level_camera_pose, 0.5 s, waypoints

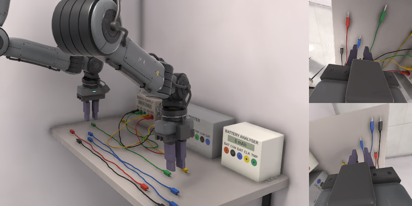R 60 395 883, 5 100 -8, -82 0 -57, 22. L -243 398 1336, -6 99 8, 83 0 56, 22. Base. Camera 476, 0 25 97, 100 -1 0
R515599471505600492418500443022 L439600584494599508583500556022 B500500500

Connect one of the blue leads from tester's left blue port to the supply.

R515602469505600492418499443022 L438602583494599508583500556022
